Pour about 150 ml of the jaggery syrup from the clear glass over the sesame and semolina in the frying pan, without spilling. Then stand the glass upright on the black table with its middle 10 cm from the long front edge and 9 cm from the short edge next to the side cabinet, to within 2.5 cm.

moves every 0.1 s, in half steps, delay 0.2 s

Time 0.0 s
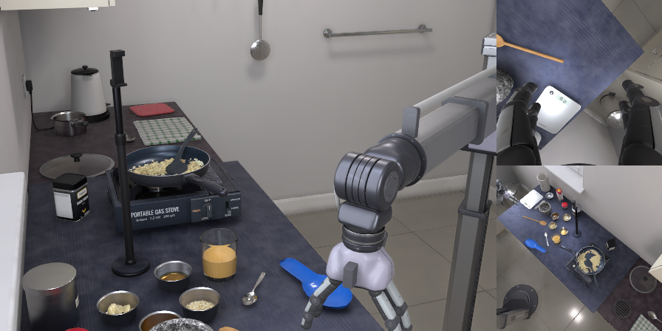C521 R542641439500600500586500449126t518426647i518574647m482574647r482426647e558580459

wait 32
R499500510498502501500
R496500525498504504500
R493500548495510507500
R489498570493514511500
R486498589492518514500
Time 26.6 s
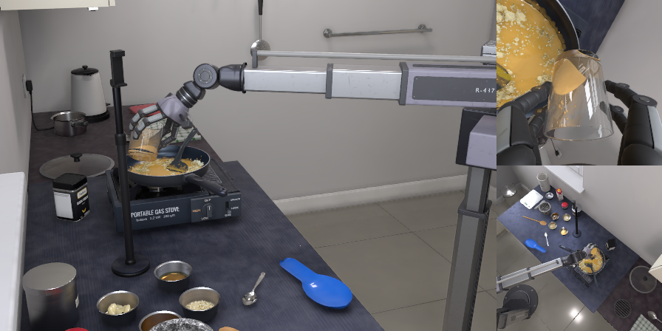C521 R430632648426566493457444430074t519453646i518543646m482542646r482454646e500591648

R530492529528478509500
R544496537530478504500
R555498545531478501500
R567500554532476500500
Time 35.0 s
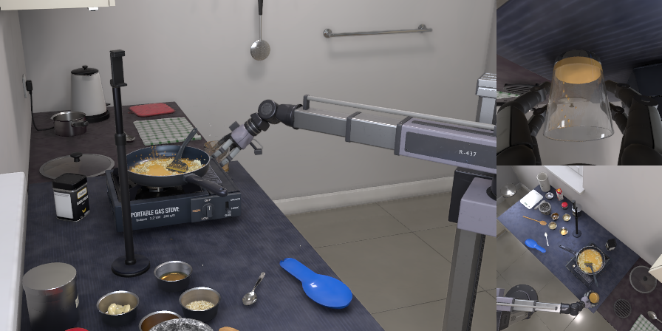C521 R475679730425566504495500400079t519451646i518546646m482545646r482452646e542638714

Rt500494500i500507500m500508500r500494500
Rt500490500i500513500m500516500r500488500
Rt500490500i500513500r500488500
Rt500494500r500493500
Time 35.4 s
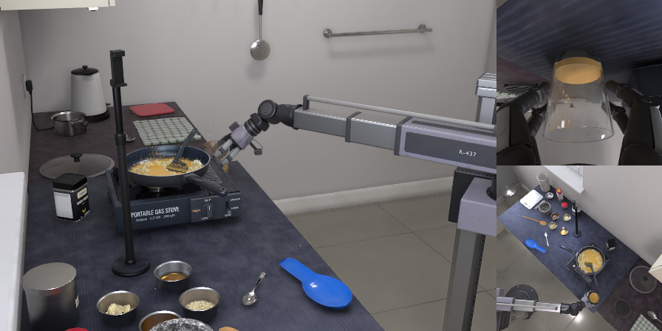C521 R475679730425566504495500400090t519445647i518552647m482551647r482447647e542638714

Rm500503500
hold
hold
hold
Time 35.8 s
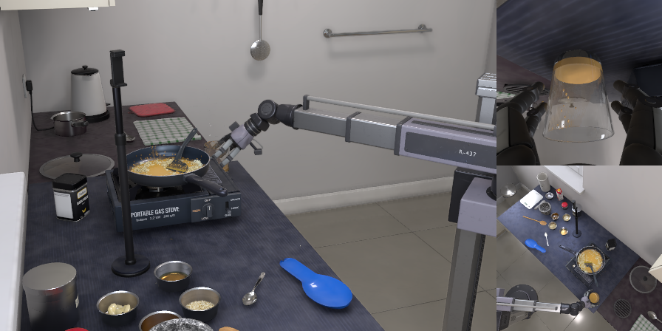C521 R475679730425566504495500400105t519439647i518560647m482561647r482440647e542638714

hold
hold
hold
hold
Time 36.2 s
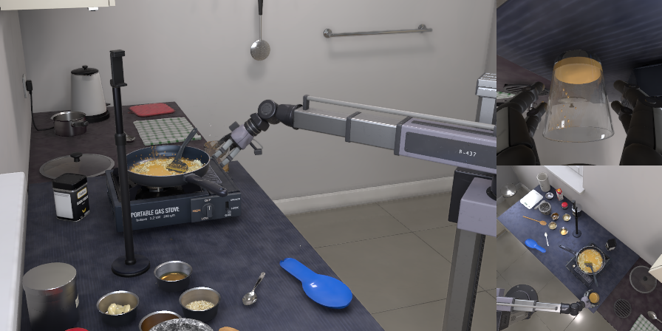C521 R475679730425566504495500400105t519439647i518560647m482561647r482440647e542638714

hold
R503500501t500501500m500499500
R513500499t500495500i500505500m500505500r500495500
R530500499t500493501i500511500m500511500r500489500
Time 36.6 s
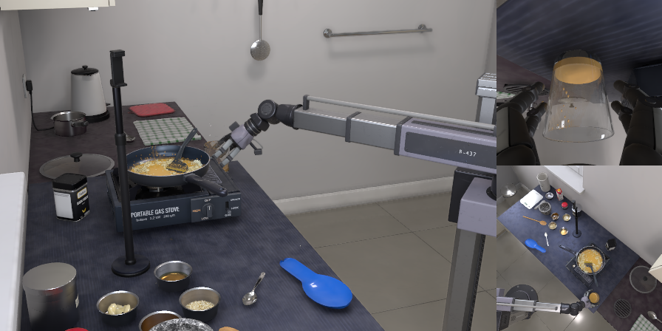C521 R475679730425566504495500400105t519440647i518560647m482561647r482440647e542638714

R558500497t500487500i500513500m500513500r500487500
R584502494
R597500493
R596500494
